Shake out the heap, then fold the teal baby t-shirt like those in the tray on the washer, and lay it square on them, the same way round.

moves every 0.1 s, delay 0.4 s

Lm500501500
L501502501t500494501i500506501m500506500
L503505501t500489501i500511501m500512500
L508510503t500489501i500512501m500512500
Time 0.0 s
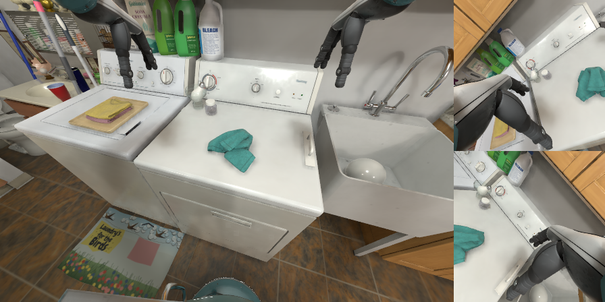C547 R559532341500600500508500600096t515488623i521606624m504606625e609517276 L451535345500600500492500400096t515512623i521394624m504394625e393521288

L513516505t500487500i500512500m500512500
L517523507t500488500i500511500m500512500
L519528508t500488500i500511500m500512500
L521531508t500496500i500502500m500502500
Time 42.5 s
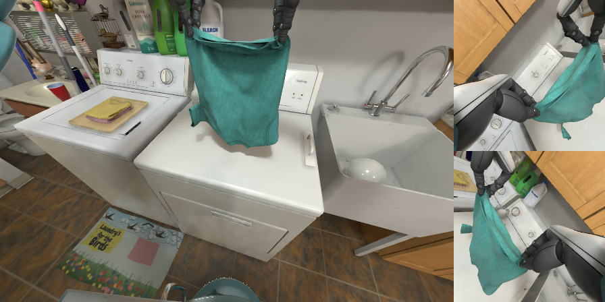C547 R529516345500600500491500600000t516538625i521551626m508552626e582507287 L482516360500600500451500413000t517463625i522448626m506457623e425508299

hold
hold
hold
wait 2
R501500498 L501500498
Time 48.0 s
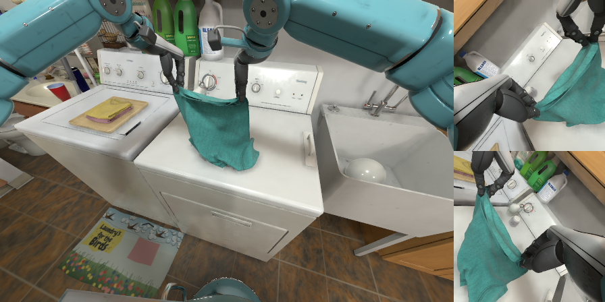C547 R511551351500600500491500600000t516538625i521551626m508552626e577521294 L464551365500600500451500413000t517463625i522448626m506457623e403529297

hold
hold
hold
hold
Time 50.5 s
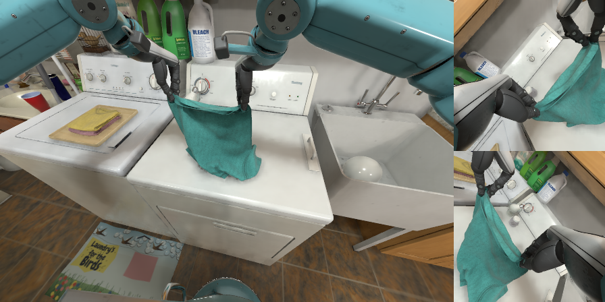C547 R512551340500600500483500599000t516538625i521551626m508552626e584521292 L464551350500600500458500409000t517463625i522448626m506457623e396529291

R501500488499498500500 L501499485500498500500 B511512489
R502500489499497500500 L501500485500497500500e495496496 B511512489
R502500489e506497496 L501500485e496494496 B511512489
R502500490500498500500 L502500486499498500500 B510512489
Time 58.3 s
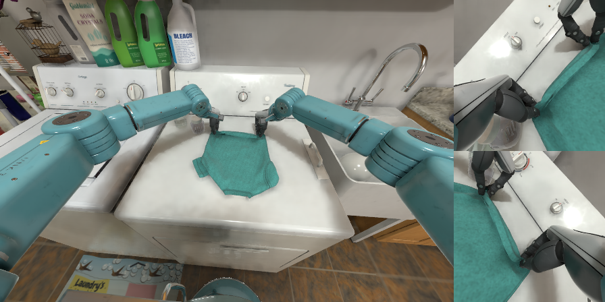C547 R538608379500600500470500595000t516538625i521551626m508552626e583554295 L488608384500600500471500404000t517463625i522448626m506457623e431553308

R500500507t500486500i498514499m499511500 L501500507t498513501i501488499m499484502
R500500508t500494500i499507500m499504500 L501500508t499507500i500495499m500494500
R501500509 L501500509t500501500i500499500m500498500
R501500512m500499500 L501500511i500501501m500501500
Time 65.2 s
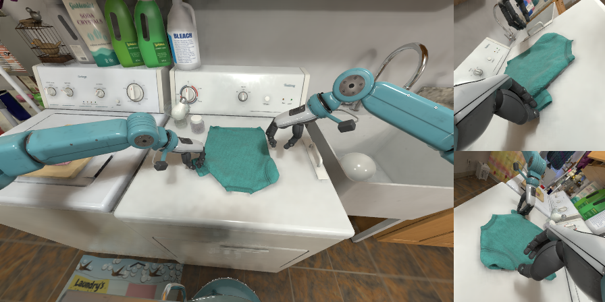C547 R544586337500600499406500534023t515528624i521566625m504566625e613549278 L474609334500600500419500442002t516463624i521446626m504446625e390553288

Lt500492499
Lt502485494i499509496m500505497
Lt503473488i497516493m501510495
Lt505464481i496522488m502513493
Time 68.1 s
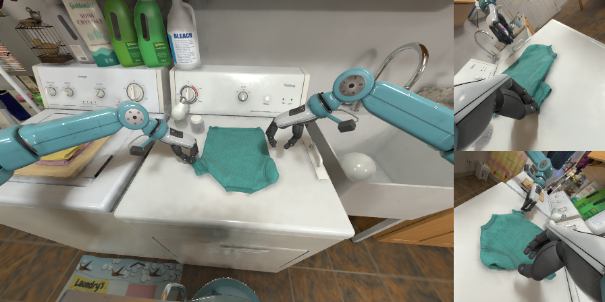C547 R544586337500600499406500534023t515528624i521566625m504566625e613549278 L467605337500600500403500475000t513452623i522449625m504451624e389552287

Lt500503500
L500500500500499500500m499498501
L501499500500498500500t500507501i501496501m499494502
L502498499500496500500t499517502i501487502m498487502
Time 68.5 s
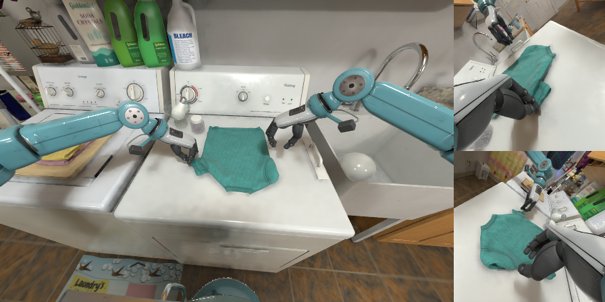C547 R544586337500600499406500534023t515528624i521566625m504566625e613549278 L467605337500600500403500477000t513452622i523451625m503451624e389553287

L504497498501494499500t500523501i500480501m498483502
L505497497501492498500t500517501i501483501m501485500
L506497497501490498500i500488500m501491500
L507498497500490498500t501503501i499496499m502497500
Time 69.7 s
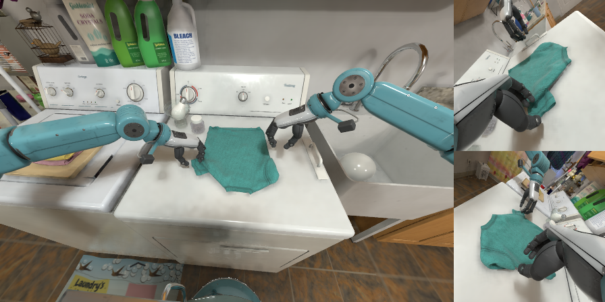C547 R544586337500600499406500534023t515528624i521566625m504566625e613549278 L472603335505600503413506451030t514476624i522431626m503431625e387551285

hold
L500500500500498501500
L500500499499496501500
L501500498499492500500
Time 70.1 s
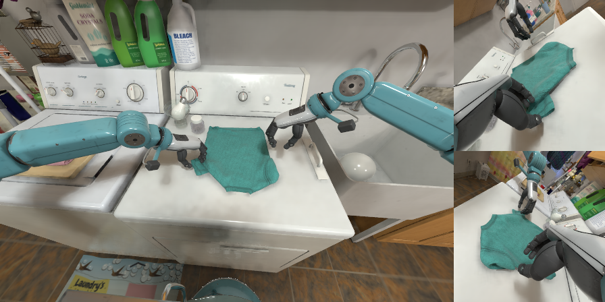C547 R544586337500600499406500534023t515528624i521566625m504566625e613549278 L474604334508600505417509445028t515475625i521432626m504431625e387552285

L502501497499488500500
L502501497500486501500
L502500497500485501500
L502500497499484501500
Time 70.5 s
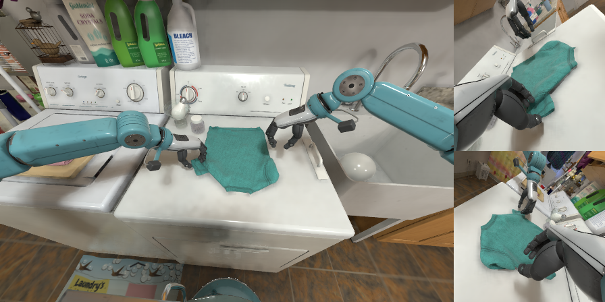C547 R544586337500600499406500534023t515528624i521566625m504566625e613549278 L474604334507600505419508442028t515475625i521432626m504431625e387552285

L502501497499484500500
L502501497500485500500
L502501496500485501500
L502501496499484501500
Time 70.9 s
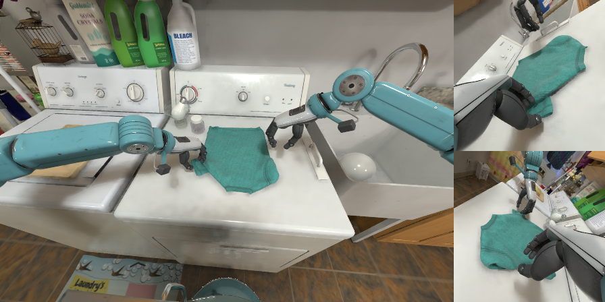C547 R544586337500600499406500534023t515528624i521566625m504566625e613549278 L475604333505600506431507428028t515475625i521432626m504431625e388554286

L502502496499485500500
L501507497500485500500e510505507
L502511497500487501500
L502511497500490501500
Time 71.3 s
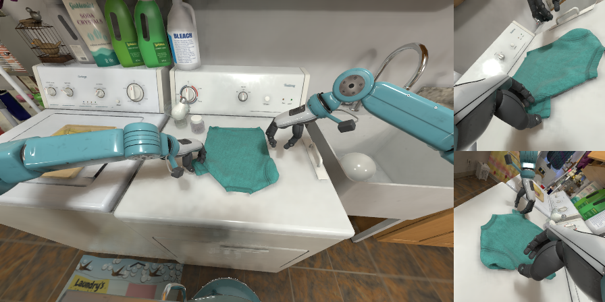C547 R544586337500600499406500534023t515528624i521566625m504566625e613549278 L475604332503600506450507414028t515475625i521432626m504431625e391556288

L501509498500494500500
L500505499500497500500
hold
hold
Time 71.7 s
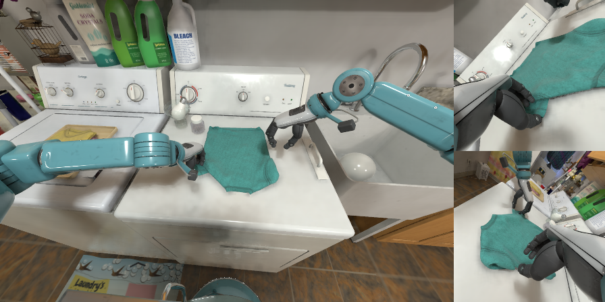C547 R544586337500600500406500534023t515528624i521566625m504566625e613549278 L476607330502600505469506405028t515475625i521432626m504431625e395559291

Lt501497500i500504500m500503500
Lt500495500i500506500m500505500
Li500506500m500505500
Lt500494500i500506500m500505500
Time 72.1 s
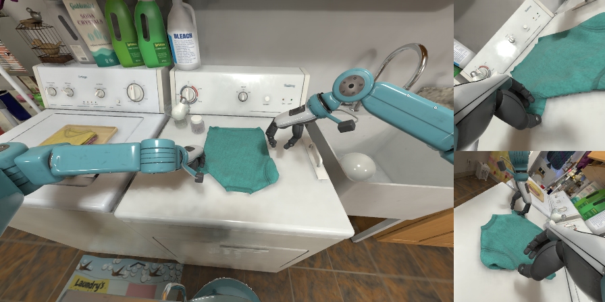C547 R544586338500600500406500534023t515528624i521566625m504566625e613549278 L476609330501600506475506403028t515475624i521432626m504431625e397560292

Lt500494500i500506500m500505500
Lt501494500i500507500m500505500
Lt501493500i500507500m500505500
Lt500493500i500507500m500505500
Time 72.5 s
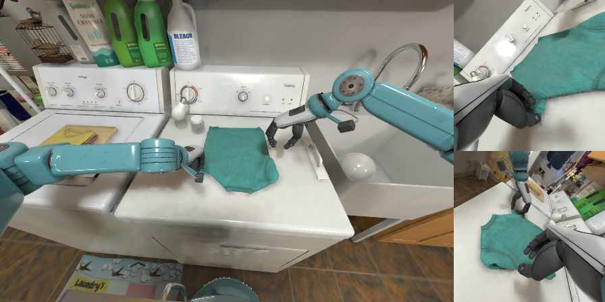C547 R544586338500600500406500534023t515528624i521566625m504566625e613549278 L476609330501600505475506403020t515472625i521438626m504436625e397560292

Lt500493499i500507499m500505500
Lt500492499i500507498m500506500
Lt500493499m500506499
Lt500493500m500506500
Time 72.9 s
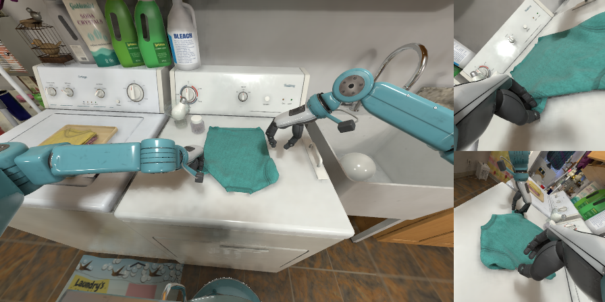C547 R544586338500600500406500534023t515528624i521566625m504566625e613549278 L476609330501600505475506403007t515466625i521445626m504442626e397560292

Lt500497499i500502499m500506500
Lt501484494i499510496m500504497
Lt503471487i497519491m501508494
Lt505462481i496525488m501510493
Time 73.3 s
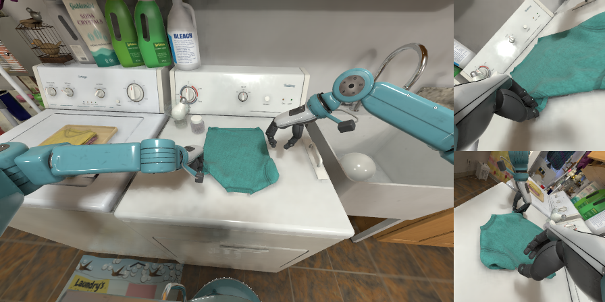C547 R544586338500600500406500534023t515528624i521566625m504566625e613549278 L476609330501600506475506403000t515462625i522449626m504449626e397560292

hold
hold
hold
hold
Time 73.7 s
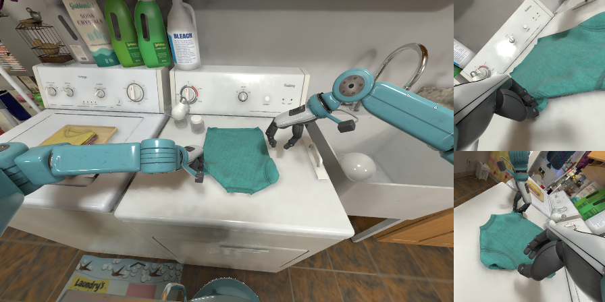C547 R544586337500600499406500534023t515528624i521566625m504566625e613549278 L476609330501600506475506403000t515460625i523450626m505451624e397560292

hold
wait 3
L499502500t505465482
hold
hold
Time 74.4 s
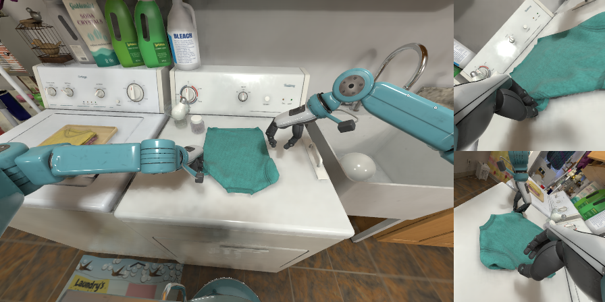C547 R544586337500600499406500534023t515528624i521566625m504566625e613549278 L476609330501600506475506403000t514459625i522450626m506452624e397560292

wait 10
L499501500499501500500
L498500500499502500500
L497497499500504500500
L496494499500505500500
L495492499499507501500
L493492499499509501500
L493495499499510500500
L492497499499510500500
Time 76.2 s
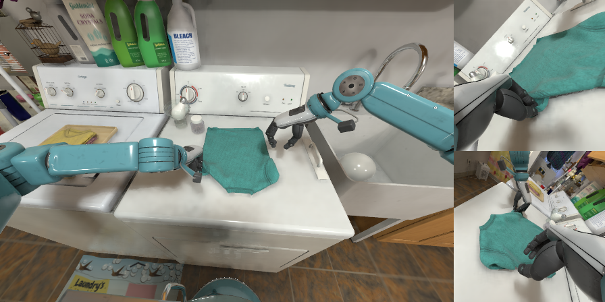C547 R544586337500600499406500534023t515528624i521566625m504566625e613549278 L476608329501600505473505404000t514459625i522450626m506452624e395560291

L492498500499510500500
L493499501499510500500
L493500502499511501500
L492500502500511501500
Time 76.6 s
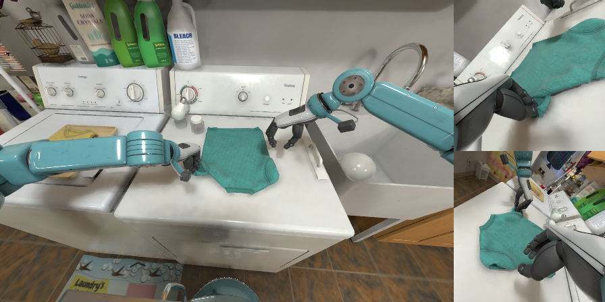C547 R544586337500600499406500534023t515528624i521566625m504566625e613549278 L473606329501600504461504408000t514459625i522450626m506452624e391557288

L492499503500510500500
L492499503499510500500
L492499503499511500500
L492500504499511501500
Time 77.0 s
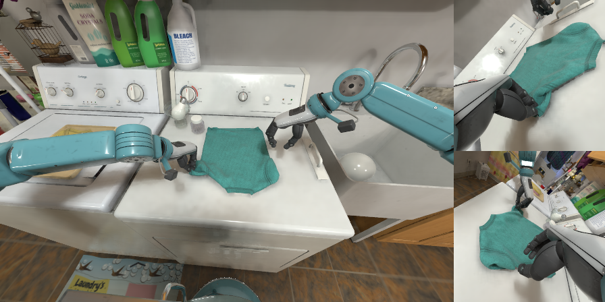C547 R544586337500600499406500534023t515528624i521566625m504566625e613549278 L470605329501600502448503415000t514459625i522450626m506452624e387555284

L491500504499510501500
L489500504499510500500
L487500503500510500500
L486500503500510500500
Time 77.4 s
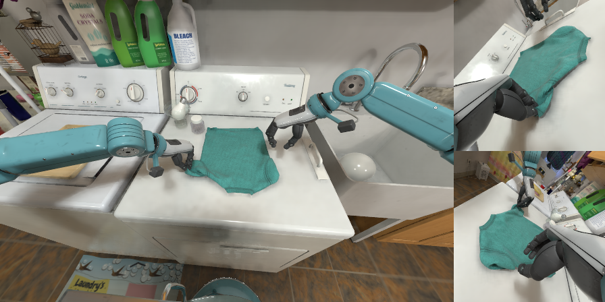C547 R544586337500600499406500534023t515528624i521566625m504566625e613549278 L467605330501600502435502424000t514459625i522450626m506452624e384553281

L482500504500509500500
L478501504500507500500e492493490
L474502503500506501500
L472502503500506501500
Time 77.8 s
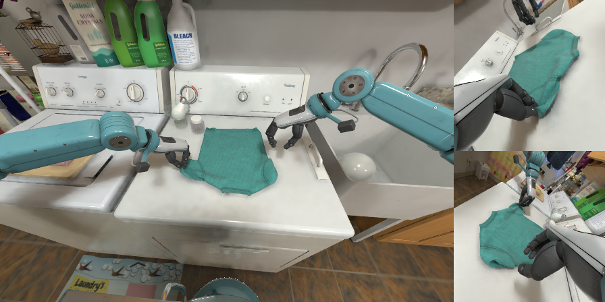C547 R544586337500600499406500534023t515528624i521566625m504566625e613549278 L462605332500600501424501435000t514459625i522450625m506452624e381551279

L474502503499505500500
L478502503499504500500
L485502502
L490501501
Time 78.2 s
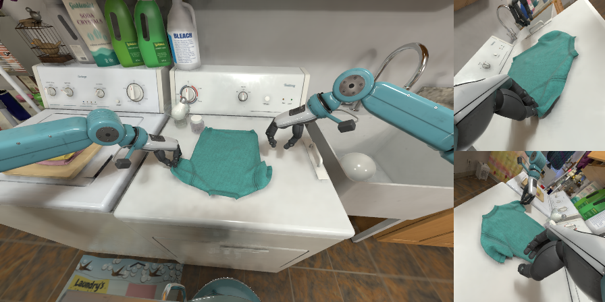C547 R544586337500600499406500534023t515528624i521566625m504566625e613549278 L453605333500600501417500444000t513459625i522450625m506451624e378549274

L496501500500501500500
hold
L500500500
hold
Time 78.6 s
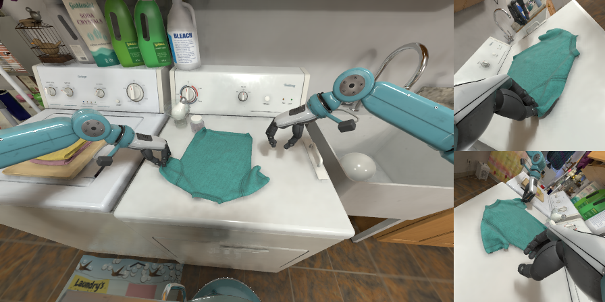C547 R544586337500600499406500534023t515528624i521566625m504566625e613549278 L444606334500600500414500449000t513459625i522450625m506451624e376549270

R499500499500499500500t500496500i500503500m500504500
R498501498t500493500i500506500m500507500
R496502495500499500500
R494504490500497501500
R491507487501496501500
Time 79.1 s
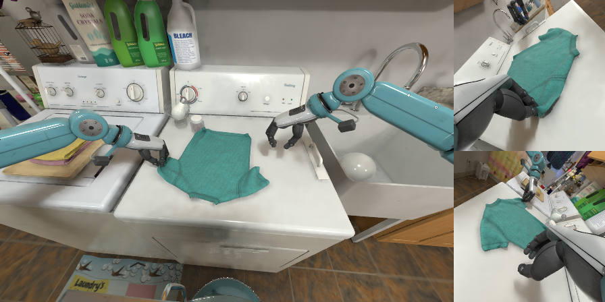C547 R544586337500600499406500534023t515528624i521566625m504566625e613549278 L443606334500600500414500449000t513459625i522450625m506451624e375549270

R489509485501496501500
R489511484500495501500
R489513484500495502500
R490514486500495502500
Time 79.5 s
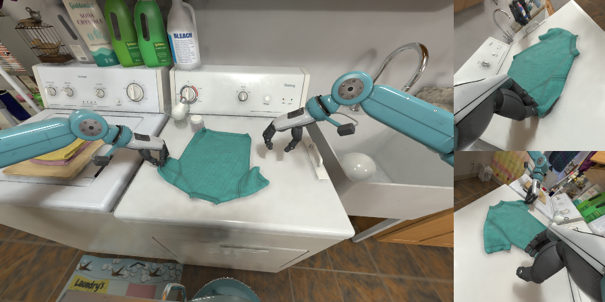C547 R542587334500600500405500531035t515521624i521572625m504572625e613550278 L443606334500600500414500449000t513459625i522450625m506451624e375549270

R491514487500495501500
R491515487500494501500
R491515488500494502500e500506498
R492516490500495502500
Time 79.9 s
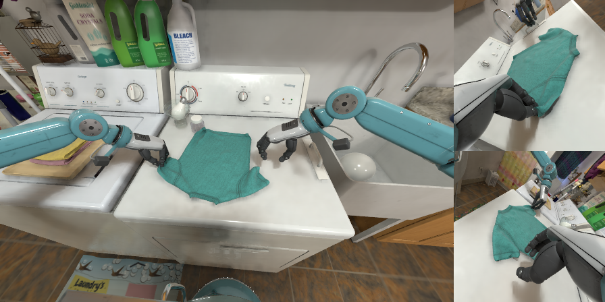C547 R537592328498600501403497525036t515521624i521572625m504573625e614553276 L443606334500600500414500449000t513459625i522450625m506451624e375549270

R493517491500496501500
R493520491500496500500
R496519495
R499517498500499500500
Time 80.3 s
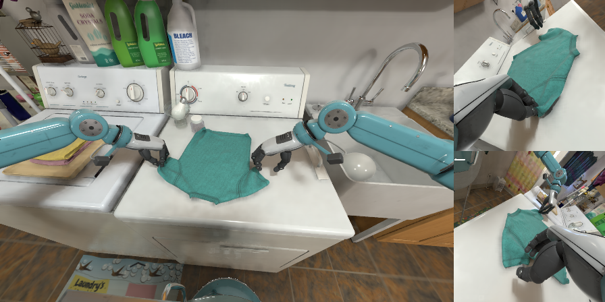C547 R534598323496600500401496517036t515521624i521572625m504573625e614556276 L443606334500600500414500449000t513459625i522450625m506451624e375549270

R500512500
R500508500
R500504500
hold
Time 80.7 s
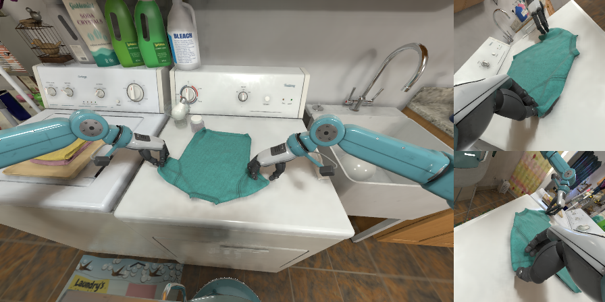C547 R531606320495600500401495512036t515521624i521572625m504573625e613560275 L443606334500600500414500449000t513459625i522450625m506451624e375549270

Rt500500501
hold
Rt500502500i500497500m500497500
Rt500505500i500495500m500495500
hold
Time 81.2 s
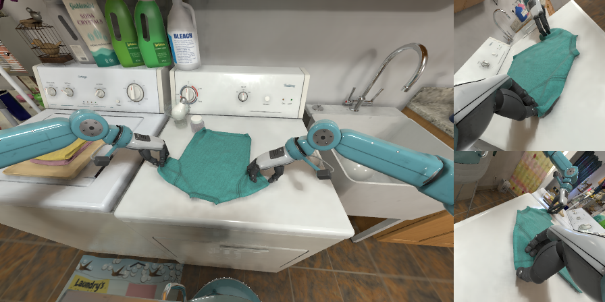C547 R531609320495600500401495512036t515521624i521572625m504573625e613562275 L443606334500600500414500449000t513459625i522450625m506451624e375549270

Rt500505500i500495500m500495500
Rt500505500i500495500m500495500
Rt500505500i500495500m500495500
Rt500506500i500495500m500495500
Rt500506500i500495500m500495500
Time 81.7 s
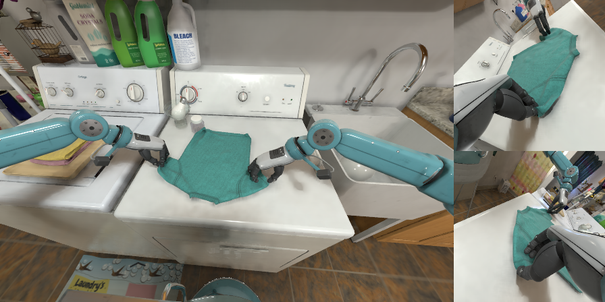C547 R531609320495600500401495512029t515524625i521567625m504568625e613562275 L443606334500600500414500449000t513459625i522450625m506451624e375549270

Rt500506500i500494500m500495500
Rt500506500i500494500m500495500
Rt500507500i500494500m500495500
Rt500507500i500493500m500495500
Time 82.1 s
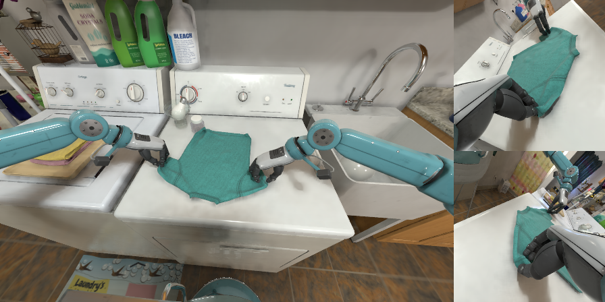C547 R531609320495600500401495512018t515528625i521561626m504562625e613562275 L443606334500600500414500449000t513459625i522450625m506451624e375549270

Rt500507499i500493499m500495500
Rt500508499i500493498m500495500
Rt500509499i500494498m500494500
Rt500504499i500497499m500494499
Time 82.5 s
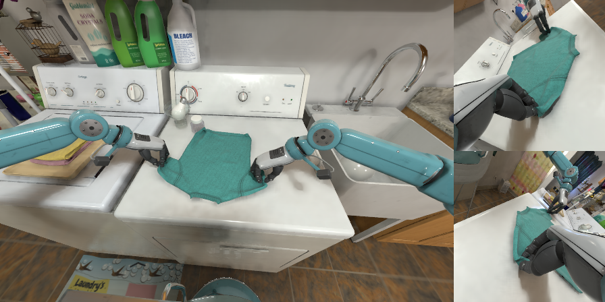C547 R531609320495600500401495512005t515535625i521555626m504555625e613562275 L443606334500600500414500449000t513459625i522450625m506451624e375549270

Rt501517494i499489496m500495497
Rt503530487i497481491m501491494
Rt505539481i496475488m501488493
hold
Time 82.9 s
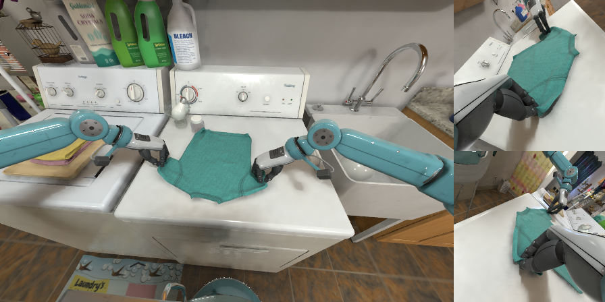C547 R531609320495600500401495512000t515536626i521552626m504551627e613562275 L443606334500600500414500449000t513459625i522450625m506451624e375549270

Ri495477488
hold
hold
hold
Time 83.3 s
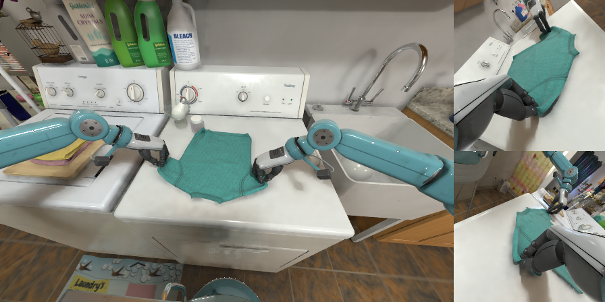C547 R531609320495600500401495512000t515537626i523549625m506550626e613562275 L443606334500600500414500449000t513459625i522450625m506451624e375549270

Ri496477488
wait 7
R502502500 L501500500
R503502500 L503501499
R505501500 L506501498500499500500
R508500500500500499500 L508501498
R510498500 L509501497500499500500
R510497500500500499500 L510501496500498500500
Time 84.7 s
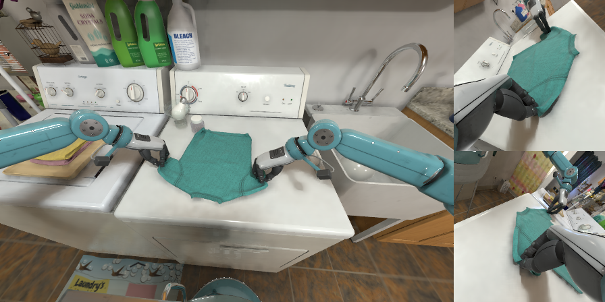C547 R531609320495600500401495512000t515537626i522549625m507550626e613562275 L443606334500600500414500449000t513459625i522450625m506451624e375549270

R510497500 L511501495500498500500
R510497500500500499500 L511501495501498500500
R510498499 L511501495
R511498499499500498500 L511501495500498500500
